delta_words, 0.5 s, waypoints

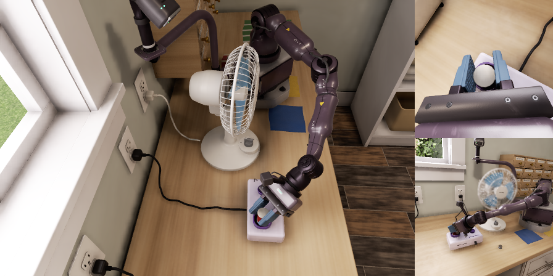R 81 708 342, -71 56 -43, -52 0 86, 29. Camera 802, -6 75 66, 100 8 0

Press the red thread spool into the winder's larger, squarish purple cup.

R up 2 tipaway 0 open 14
